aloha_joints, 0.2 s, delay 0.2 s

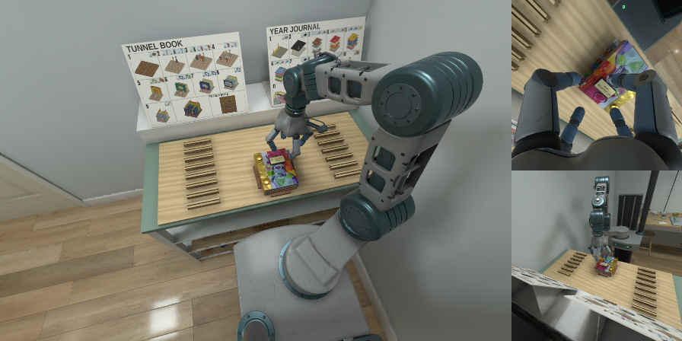R joints 63 -81 9 115 0 56 -75, 454 -44 153, 0 0 -100, -6 100 0, 80, tips 0 -50 158, 46 0 157, 0 49 158, -46 0 157. Torso joints 580. Base. Head -10 58. Camera 8 151 738, 52 -9 -85, -17 -99 0
[1.102, -1.418, 0.165, 1.999, 0.001, 0.981, -1.316, 0.50, 0.000, -0.050, 0.158, 0.046, 0.000, 0.157, 0.000, 0.049, 0.158, -0.046, 0.000, 0.157, 0.580, 0.000, 0.000, 0.000, -0.173, 1.013]

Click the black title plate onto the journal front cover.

[1.163, -1.288, 0.090, 1.894, 0.007, 1.165, -1.511, 0.50, 0.000, -0.049, 0.158, 0.050, 0.000, 0.157, 0.000, 0.049, 0.158, -0.049, 0.000, 0.157, 0.580, 0.000, 0.000, 0.000, -0.173, 1.013]
